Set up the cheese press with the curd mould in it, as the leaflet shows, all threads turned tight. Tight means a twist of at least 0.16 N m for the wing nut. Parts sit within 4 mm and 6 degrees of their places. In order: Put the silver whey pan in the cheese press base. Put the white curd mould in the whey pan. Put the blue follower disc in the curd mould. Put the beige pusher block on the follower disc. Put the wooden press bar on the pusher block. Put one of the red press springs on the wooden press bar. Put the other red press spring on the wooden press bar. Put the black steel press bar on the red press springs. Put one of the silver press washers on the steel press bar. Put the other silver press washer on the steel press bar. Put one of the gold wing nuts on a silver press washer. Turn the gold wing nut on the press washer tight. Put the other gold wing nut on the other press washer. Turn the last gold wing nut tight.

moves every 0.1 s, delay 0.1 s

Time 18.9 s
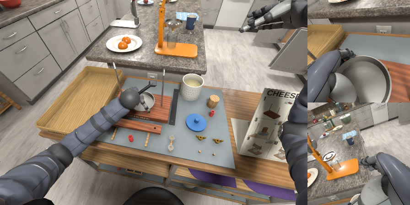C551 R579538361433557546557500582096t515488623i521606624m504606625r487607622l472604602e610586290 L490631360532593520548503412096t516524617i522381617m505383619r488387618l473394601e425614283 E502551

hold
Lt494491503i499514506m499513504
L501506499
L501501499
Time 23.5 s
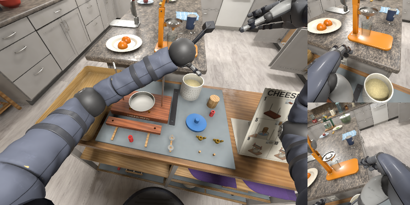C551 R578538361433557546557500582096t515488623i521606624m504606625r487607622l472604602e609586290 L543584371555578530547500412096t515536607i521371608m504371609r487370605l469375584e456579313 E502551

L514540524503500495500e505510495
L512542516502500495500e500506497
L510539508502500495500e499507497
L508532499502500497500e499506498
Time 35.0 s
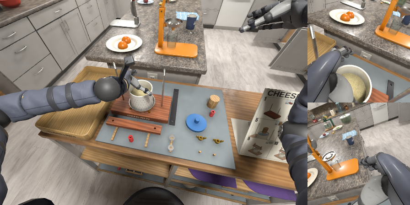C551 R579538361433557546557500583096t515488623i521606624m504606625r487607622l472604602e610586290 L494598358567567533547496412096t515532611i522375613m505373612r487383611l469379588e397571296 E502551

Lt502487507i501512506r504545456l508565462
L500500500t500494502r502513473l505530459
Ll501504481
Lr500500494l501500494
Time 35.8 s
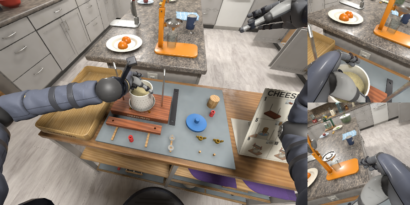C551 R579538361433557546557500582096t515488623i521606624m504606625r487607622l472604602e610586290 L497598356567567532546497411089t515505624i524402626m506401625r490460567l479461560e399571298 E502551

L530498465498505506500t500495500i500512500m500512500e524498518
L530504460499506507500t500499498i500512500m500512500e528500518
L529515465499506507500t500499498i500505500m500505500e530507515
L528529476498506506500t500492499i500505500m500505500e529515510
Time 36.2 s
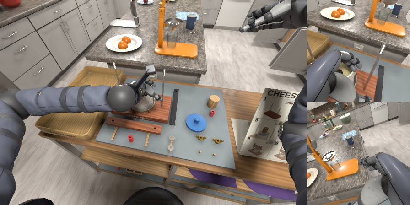C551 R578538361433557546557500582096t515488623i521606624m504606625r487607622l472604602e610586290 L509598341562574525539499408063t515495625i524417625m506416625r490460566l479461560e409571305 E502551

L529537489498505506500t500496500m500502500l500500499e530518508
L532539500498505506500t501483499i499510499m500509498r500500498l500500498e533516508
L537535504499505506500t500495500i500501500m500502500r501500500l500500499e537513508
L543528503499505505500t500496500i500501500m500502500e544511508
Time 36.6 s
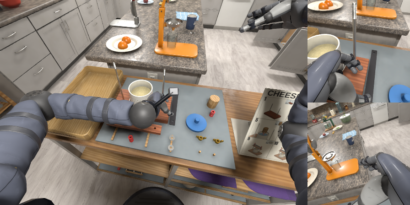C551 R579538361433557546557500582096t515488623i521606624m504606625r487607622l472604602e610586290 L522613335557580519532500405050t515488624i524423625m506422625r490460566l479461559e423578309 E502551

L546521499499504505500t499503500i500496500m500497501r500500501l500500501e547508507
L546515495499504505500e548506505
L541509494499504504500i500498500e543503502
L532506494499503503500e534502500
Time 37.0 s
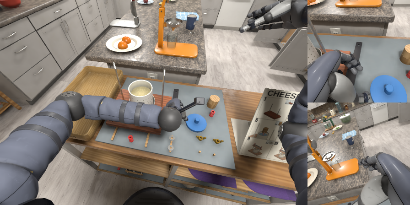C551 R578538361433557546557500582096t515488623i521606624m504606625r487607622l472604602e609586290 L542623334551585513525500403047t515485624i524423625m506422625r490460566l478461559e443582312 E502551

L520503496e522500500
L508501498e509500500
L501499500500500500500e502500500
L499499500
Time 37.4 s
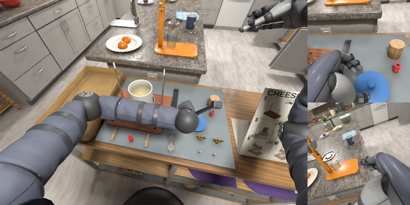C551 R578538361433557546557500582096t515488623i521606624m504606625r487607622l472604602e609586290 L551625332549586511522500403048t515485624i524422625m506422625r490460566l478461560e453582312 E502551

hold
L502504500t500495500i500505500m500505500
L506512502
L510518503t500495500m500505500
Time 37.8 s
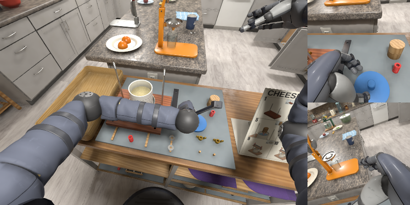C551 R579538361433557546557500583096t515488623i521606624m504606625r487607622l472604602e610586290 L552626332549587511522500403047t515484624i524423625m506423625r490460566l478461560e454582312 E502551

L512520503t500497500m500502500
L510517503t501489498i500505499m500505498r500500498l501500498
L507513502t500498500i500501500m500502500r500500499l501500500
L504508501t501492499i500505500m500505499r500500498l501500499e505500499
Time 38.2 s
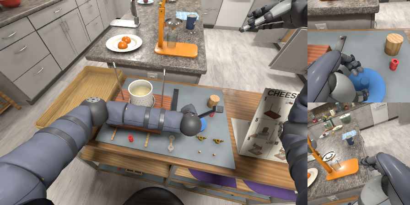C551 R578538361433557546557500582096t515488623i521606624m504606625r487607622l472604602e609586290 L556634334549587511522500403035t515478624i524428625m506428625r490460566l478461559e458586310 E502551

L502504500t499504501i500498501m500498501r500500501l500500501
hold
hold
Li500499500
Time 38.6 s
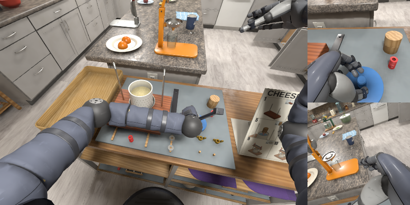C551 R579538361433557546557500582096t515488623i521606624m504606625r487607622l472604602e610586290 L558636334549587511522500403032t515476624i524428626m506429625r490460566l479461559e460587310 E502551

Lt500495500i500506500m500505500
Lt500495500m500505500
Lt500495500i500506500m500505500
Lt500496500i500506500m500505500
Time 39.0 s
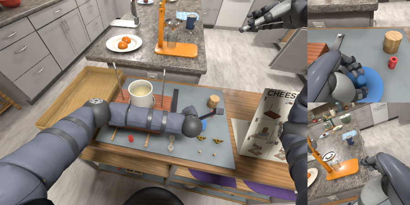C551 R579538361433557546557500582096t515488623i521606624m504606625r487607622l472604602e610586290 L558636334549586511522500403026t515474624i524433626m506432625r490460566l479461559e460587310 E502551

Lt500496500i500506500m500505500
Lt500496500i500506500m500505500
Lt500501500i500506500m500505500
Li500501499m500505500
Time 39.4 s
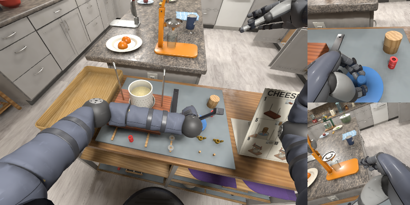C551 R579538361433557546557500583096t515488623i521606624m504606625r487607622l472604602e610586290 L558636334549586511522500403018t515471625i524438626m506438625r490460566l479461559e460587310 E502551

Lt501494499i499504499m500502499
Lt501484496i499506498m500503498r500500498l500499498
Lt502476493i498510497m499506496r500500497l501500497
Lt502477492i498511496m499508496l501500497
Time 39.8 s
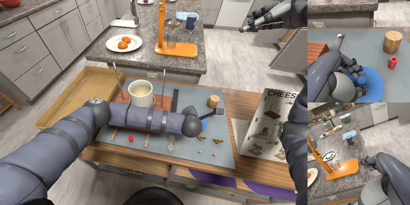C551 R579538361433557546557500583096t515488623i521606624m504606625r487607622l472604602e610586290 L558636334549587511522500403015t515470624i524440626m506439625r490460565l478461558e460587310 E502551

Li498513496m499510496r500500497l501499498
Lr500500497l501500498
Ll500500498
Lr500500497l500500498
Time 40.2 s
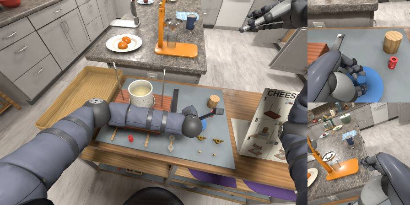C551 R579538361433557546557500582096t515488623i521606624m504606625r487607622l472604602e610586290 L558636334549586511522500403014t514469624i524440626m506440625r490460561l479460555e460587310 E502551

hold
L499494500i497512495r500499497l500499498
L499485500
L493475497
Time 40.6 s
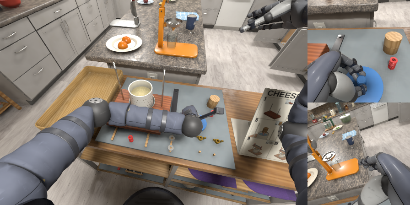C551 R579538361433557546557500583096t515488623i521606624m504606625r487607622l472604602e609586290 L557634334549587511522500403014t514469624i524440626m506440625r490460559l479460553e459587310 E502551

L483467493r500499498l500499498e484486508
L472464491e475483509
L465463491e469483508
L460464492t503479493r499498499e464483506
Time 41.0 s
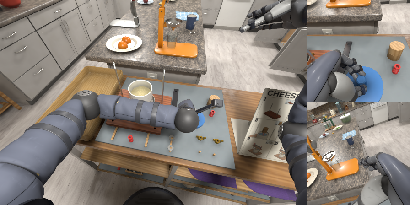C551 R579538361432557546556500583096t515488623i521606624m504606625r487607622l472604602e609586290 L549620331549586511522500403014t514469624i524440626m506440625r490459556l478459551e453581313 E502551

L458466495e461482503
L457468499e458482500
L455469502e456482497
L454471506e453483493
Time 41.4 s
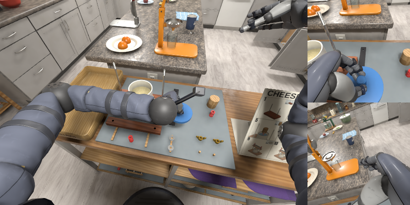C551 R579538361432557546556500583096t515488623i521606624m504606625r487607622l472604602e609586290 L530606329549586511522500403014t514469624i524440626m506440625r490457556l478458551e436574314 E502551

L454473512e452481489
L455477518e452481485
L456480523e454484481
L458483528e459486479
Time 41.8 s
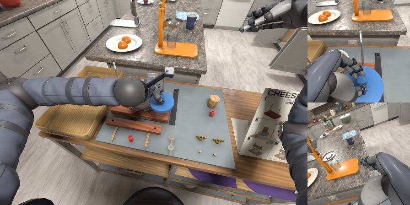C551 R579538361432557546556500583096t515488623i521606624m504606625r487607622l472604602e610586290 L510594336549586511522500403014t514469624i524440626m506440625r490457556l478458551e415565309 E502551

L461488534
L466493537
L472499538
L480506533
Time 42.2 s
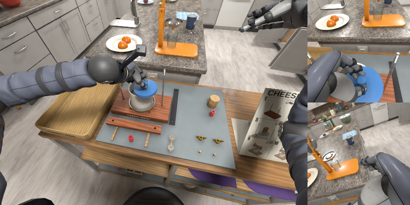C551 R579538361433557546556500583096t515488623i521606624m504606625r487607622l472604602e610586290 L494590351549586511522500402014t514469624i524440626m506440625r490457556l478458551e400561301 E502551

L488510523
L494509512
L498505504
hold
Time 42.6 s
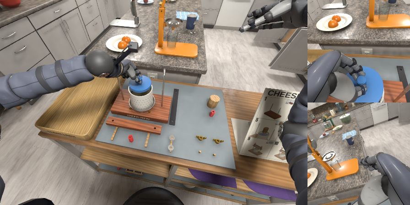C551 R579538361433557546557500582096t515488623i521606624m504606625r487607622l472604602e610586290 L489594359549587511522500403014t514469624i524440626m506440625r490457556l478458551e397563298 E502551

hold
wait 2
L500502499501500501500
L501504498501500502500
L501506499501500502500e501499501
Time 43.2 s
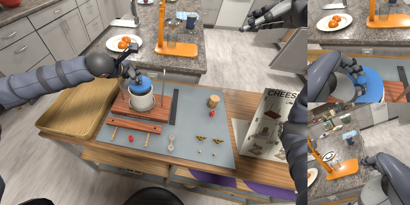C551 R579538361433557546557500582096t515488623i521606624m504606625r487607622l472604602e610586290 L489594359548587512522500403014t514469624i524440626m506440625r490457556l478458551e397563298 E502551

L500506500
L500504500
L499503499
L500503499
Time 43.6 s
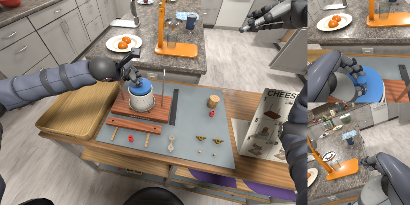C551 R579538361433557546557500582096t515488623i521606624m504606625r487607622l472604602e610586290 L489597359547587512522502403014t514469624i524440626m506440625r490457556l478458551e397564299 E502551

L500504500
L500504500
L500503500
hold
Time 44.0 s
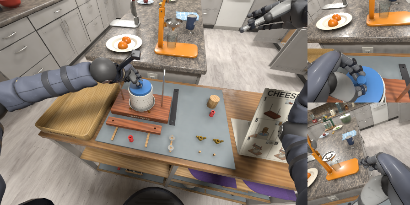C551 R579538361433557546557500582096t515488623i521606624m504606625r487607622l472604602e610586290 L490599359547587512522502403014t514469624i524440626m506440625r490457556l478458551e397564298 E502551

hold
hold
L500505499
L500511499
